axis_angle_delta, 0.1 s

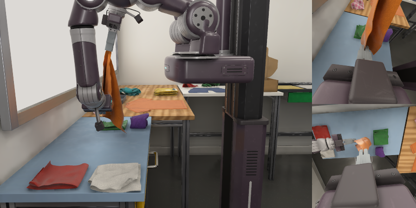R 366 -38 1157, 26 0 -97, 12 -99 4, 2. L 390 29 927, 4 -90 -44, -100 -4 0, 2. Base. Camera 183 993 1136, 0 -98 -19, -100 0 -1

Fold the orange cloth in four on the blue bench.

right position: -0.2 -0.3 -0.2; rotation: -0.25 -0.06 0.97 7.0; gripper: 0.3
left position: -0.3 1.2 1.0; rotation: 0.97 -0.25 0.00 2.2; gripper: 0.3
base: 0.0 0.0 0.0
